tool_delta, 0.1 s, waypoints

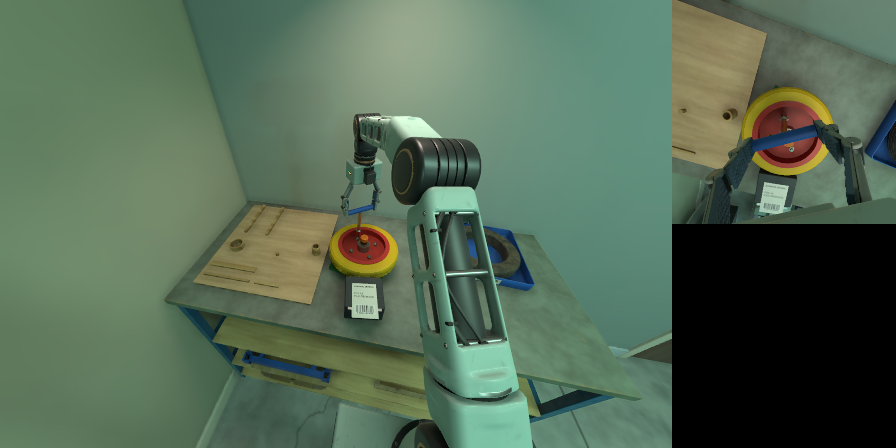R 86 478 632, 0 100 0, 93 -1 38, 98. Base. Camera 1593, 0 66 76, 100 0 0

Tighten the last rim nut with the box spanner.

R499499516500500500491 B499500500
